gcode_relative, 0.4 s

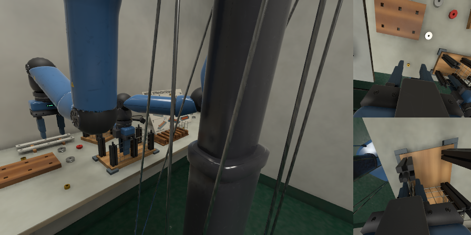R 344 87 67, 1 1 -100, 97 26 1, 19. L 390 331 182, 0 0 -100, 26 -97 0, 45. Base. Camera -306 280 439, 77 -56 -30, -57 -82 7

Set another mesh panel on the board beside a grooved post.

T1 G91 G1 X0.5 Y0.4 Z9.4
